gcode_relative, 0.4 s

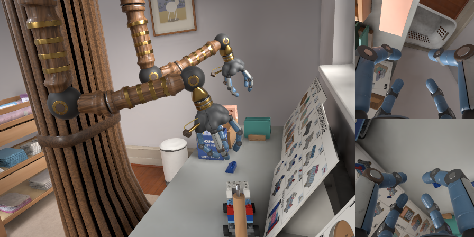R 538 -3 131, 27 16 -95, -25 96 9, 50, tips 0 -35 179, 35 0 179, 0 34 178, -34 0 179. L 498 603 218, 25 24 -94, -90 42 -13, 80, tips 0 50 179, 50 0 179, 0 -50 179, -50 0 179. Camera 752 -835 526, -40 87 -29, 92 38 -13

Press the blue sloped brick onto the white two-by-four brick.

T1 G91 G1 X-10.3 Y36.2 Z-15.5 A-8.4 B-3.7 C30.9 S50.0
T2 G91 G1 X0.0 Y0.0 Z0.0 A0.0 B0.0 C0.0 S79.7
